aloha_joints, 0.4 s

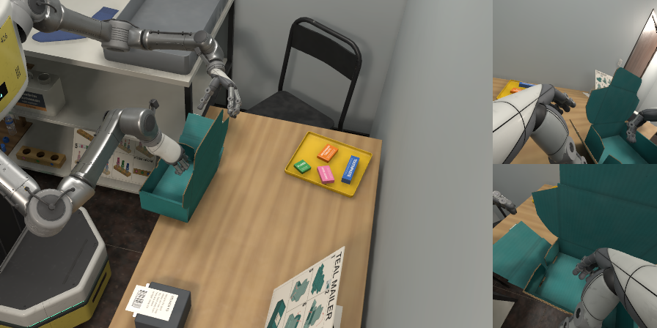R joints 53 27 -62 110 44 -82 100, 572 65 872, -30 41 -86, 93 -9 -37, 82, tips 11 2 134, 25 100 136, 7 100 135, -11 101 132. L joints 24 45 -7 83 109 -60 -2, 664 296 900, -12 -86 -49, -95 25 -19, 104, tips 9 9 133, 25 -111 135, 7 -111 136, -11 -112 131. Torso joints 718. Base. Camera 1025 -1110 2137, -12 69 -72, 97 22 5
[0.413, 0.784, -0.123, 1.453, 1.911, -1.046, -0.041, 1.00, 0.009, 0.009, 0.133, 0.025, -0.111, 0.135, 0.007, -0.111, 0.136, -0.011, -0.112, 0.131, 0.923, 0.473, -1.080, 1.922, 0.768, -1.439, 1.738, 0.80, 0.011, 0.002, 0.134, 0.025, 0.100, 0.136, 0.007, 0.100, 0.135, -0.011, 0.101, 0.132, 0.718, 0.000, 0.000, 0.000]

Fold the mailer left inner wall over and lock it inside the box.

[0.487, 0.660, -0.080, 1.136, 1.980, -1.135, -0.255, 1.00, 0.008, 0.009, 0.133, 0.025, -0.111, 0.135, 0.007, -0.111, 0.136, -0.011, -0.112, 0.131, 0.874, 0.399, -1.151, 1.792, 0.673, -1.342, 1.720, 0.80, 0.011, 0.001, 0.134, 0.025, 0.101, 0.136, 0.007, 0.101, 0.135, -0.011, 0.101, 0.132, 0.718, 0.000, 0.000, 0.001]
